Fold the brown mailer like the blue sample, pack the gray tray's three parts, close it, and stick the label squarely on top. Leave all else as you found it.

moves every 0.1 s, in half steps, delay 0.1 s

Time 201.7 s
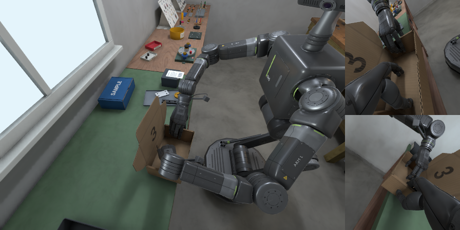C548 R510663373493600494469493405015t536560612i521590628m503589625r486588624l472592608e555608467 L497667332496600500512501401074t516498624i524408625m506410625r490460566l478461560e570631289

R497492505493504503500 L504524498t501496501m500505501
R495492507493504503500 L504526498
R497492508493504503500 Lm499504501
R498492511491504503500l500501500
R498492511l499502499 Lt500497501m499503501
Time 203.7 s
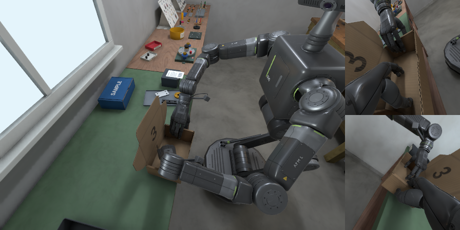C548 R510663374491599490470488405015t536561612i521593628m503590625r487591622l473593608e557609470 L497667332497600500512501401073t516496624i524408626m506410625r490460566l478461560e570631289

Rt493511493m501485497r500494500 Lt497503500
Rt494512492l500499501 Lt496503500
Rr500496499l500499501 Lm500498501
Rm501487498r500498500 Lt496503500i501500501
Rt495512492r501500500l501497501 Lt496504500
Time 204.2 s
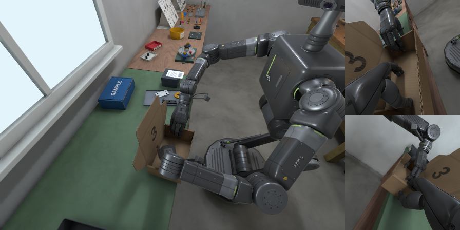C548 R510663374491599489469486406012t527561614i520588628m503587625r487587622l472592608e557609471 L497667332497600500513500401073t516497624i523408625m506410625r490460566l478461560e570631289

Rl501499501 Lm500497502
Rr500497500
Rr500495500l500497501 Lt495505499m500497501
Rr500497500l500496501 Lt495506499
R497492512t496512491r500499500 Lm500496501
Lt496506499
Rt497513491 Lm500496501
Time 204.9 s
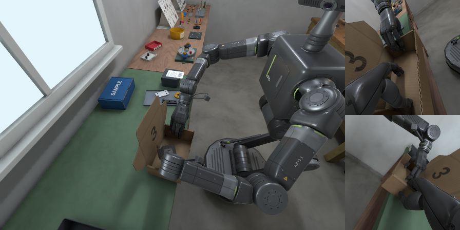C548 R510662373491599489470486406012t526560614i520588628m503587626r487587622l472592608e557609471 L497667332497600500513501401074t514498625i524408626m506409625r490460566l478461560e571631289

Rt495512492r500498500
hold
Lt499502500i500501500
Rm501487497r500499500
Lt500501500i500502500
Ri500486500l501497501
R497492512 L506526499
Rr500498500 Lt501500500i500502500m500496502
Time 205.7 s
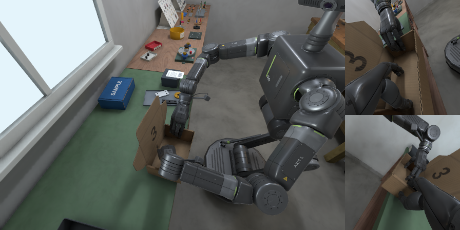C548 R511662373491599489470486406012t526560614i520587628m503587626r487587622l472591609e557609471 L496667332496600500512501401077t513500624i524407625m506409625r490460566l478461560e571631289

R497490512 L506528499
Lt501499500
R497488512 Lt501498500i500502500
Lt502498500m499495502
R497486512 Li500502500
Lt502497500
